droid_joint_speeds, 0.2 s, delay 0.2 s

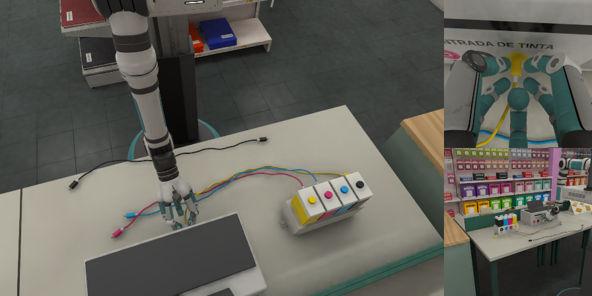R joints 3 76 101 -14 -45 145, 655 14 59, 72 14 -68, -43 -68 -60, 27, tips 0 -28 147, 25 -8 146, 8 13 147, 13 -17 93, -18 -5 147. Torso joints 940. Camera 920 45 897, -51 13 -85, 19 98 4

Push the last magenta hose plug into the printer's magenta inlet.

[0.03, -0.11, 0.17, -0.02, -0.06, -0.02, 0.82, 0.000, 0.000, 0.000, 0.000, 0.000, 0.000, 0.000, 0.000, 0.000, 0.000, 0.000, 0.000, 0.000, 0.000, 0.000, 0.000]
